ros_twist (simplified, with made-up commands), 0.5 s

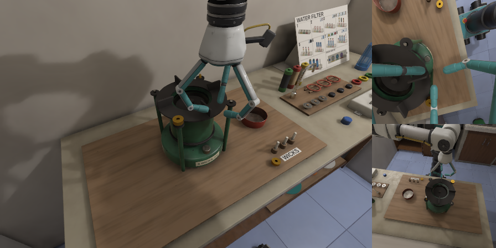R 440 63 1032, 0 0 -100, -65 76 0, 40, tips 0 -26 167, 23 13 167, -23 13 167. Camera 182 271 1322, 65 -32 -69, -48 -88 -5

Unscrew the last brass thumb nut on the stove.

twist: {linear: {x: 0.057, y: 0.116, z: 0.006}, angular: {x: 0.00, y: -0.01, z: -0.67}}
gripper: {position: 0.040}
thumb: {thumb_x: 0.000, thumb_y: 0.000, thumb_z: 0.000}
index: {index_x: 0.000, index_y: 0.000, index_z: 0.000}
middle: {middle_x: 0.000, middle_y: 0.000, middle_z: 0.000}
